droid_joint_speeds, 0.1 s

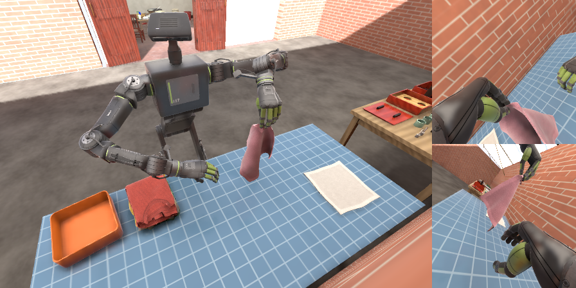R joints 64 46 -71 94 115 -37 -48, 520 -64 948, 15 45 -88, 28 84 47, 50, tips 15 14 124, 21 79 126, 4 79 125, -12 80 121, -28 82 110. L joints 113 53 -89 108 78 -62 40, 534 161 1161, 23 -9 -97, -90 36 -25, 0, tips 12 -38 125, 20 -52 126, 3 -55 127, -13 -47 122, -27 -49 109. Torso joints 407. Base. Camera 990 -262 1607, -66 33 -68, 44 90 0

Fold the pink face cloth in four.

[0.00, 0.00, 0.00, 0.00, 0.00, 0.00, 0.00, 0.48, 0.000, 0.000, 0.000, 0.000, 0.000, 0.000, 0.000, 0.000, 0.000, 0.000, 0.000, 0.000, 0.000, 0.000, 0.000, 0.00, 0.00, 0.00, 0.00, 0.00, 0.00, 0.00, 1.00, 0.000, 0.000, 0.000, 0.000, 0.000, 0.000, 0.000, 0.000, 0.000, 0.000, 0.000, 0.000, 0.000, 0.000, 0.000, 0.000, 0.000, 0.000, 0.00]
